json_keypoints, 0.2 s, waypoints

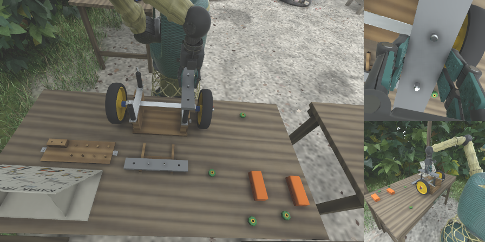R 608 -20 288, -1 0 -100, 11 99 0, 49. Base. Camera 1142 -130 768, -57 11 -82, 9 99 8
{"arm": {"points": [609.1, -20.1, 408.2, 604.6, -54.6, 288.2, 612.2, 14.3, 288.2]}, "base": [0.0, 0.0, 0.000]}

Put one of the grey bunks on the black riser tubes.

{"arm": {"points": [608.9, -20.4, 396.0, 605.0, -47.3, 276.0, 611.1, 7.1, 276.0]}, "base": [-0.1, 0.0, -0.001]}
